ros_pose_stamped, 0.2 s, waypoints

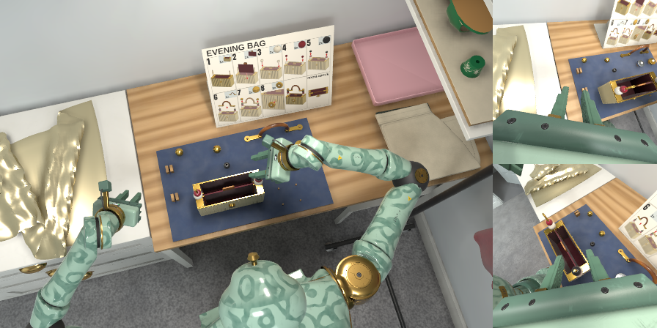R 477 -150 242, 33 57 -75, 86 -51 -1, 42. L 534 196 248, 51 -36 -78, -57 -82 1, 24. Base. Camera 148 23 1386, 29 -13 -95, -40 -92 0
right_pose: {position: {x: 0.4775, y: -0.1501, z: 0.2419}, orientation: {x: -0.813, y: -0.463, z: -0.305, w: 0.179}}
right_gripper: {position: 0.0421}
left_pose: {position: {x: 0.5338, y: 0.1961, z: 0.2476}, orientation: {x: 0.901, y: -0.282, z: 0.314, w: 0.103}}
left_gripper: {position: 0.0243}
base: {forward: 0.0000, left: 0.0000, turn_left: 0.000}

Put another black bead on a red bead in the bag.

right_pose: {position: {x: 0.5238, y: -0.1274, z: 0.2341}, orientation: {x: -0.781, y: -0.515, z: -0.295, w: 0.196}}
right_gripper: {position: 0.0436}
left_pose: {position: {x: 0.5342, y: 0.1961, z: 0.2473}, orientation: {x: 0.901, y: -0.283, z: 0.314, w: 0.104}}
base: {forward: 0.0000, left: -0.0001, turn_left: 0.000}
